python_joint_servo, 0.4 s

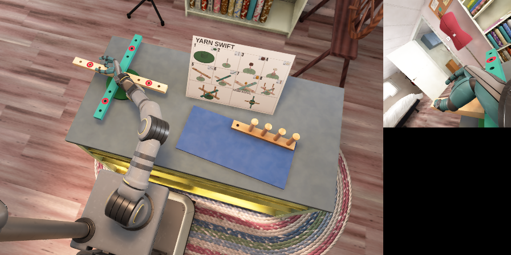R joints 10 69 43 80 -71 -39 103, 596 345 154, -9 100 -2, 100 9 0, 28, tips 13 11 104, 12 67 105, 5 37 62. Torso joints 490. Base. Camera 44 -230 1184, 34 10 -94, 27 -96 0
arm.servo_j([0.183, 1.212, 0.745, 1.393, -1.246, -0.674, 1.801])
arm.gripper.move(0.028)
arm.move_thumb(0.013, 0.011, 0.104)
arm.move_index(0.012, 0.067, 0.105)
arm.move_middle(0.005, 0.037, 0.062)
torso.move(0.490)
base.move(0.000, 0.000, 0.000)

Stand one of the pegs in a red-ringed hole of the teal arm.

arm.servo_j([0.374, 0.999, 0.767, 1.731, -0.908, -0.706, 1.515])
arm.gripper.move(0.026)
arm.move_thumb(0.013, 0.014, 0.104)
arm.move_index(0.012, 0.064, 0.105)
arm.move_middle(0.005, 0.037, 0.063)
